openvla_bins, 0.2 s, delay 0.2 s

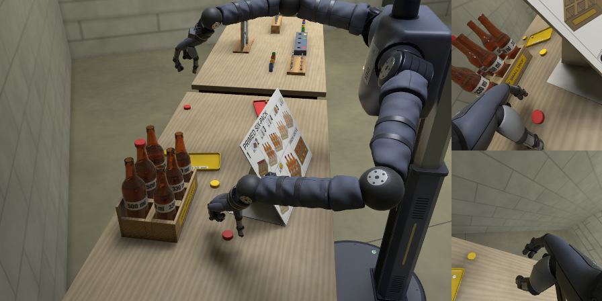R -144 -305 1563, 2 84 54, -88 -24 40, 44, tips 14 17 124, 24 76 125, 6 77 125, -10 40 66, -22 39 60. L 6 214 1231, 2 84 54, 68 38 -62, 93, tips 15 7 124, 23 -100 125, 6 -101 125, -10 -40 66, -21 -39 60. Base. Camera 903, -2 -84 -54

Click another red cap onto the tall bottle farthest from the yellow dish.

128 128 128 128 128 128 120 128 128 128 128 128 128 128 128 128 128 128 128 128 128 128 128 135 134 128 128 128 200 128 120 128 128 136 128 128 136 128 128 128 128 128 128 128 128 128 128
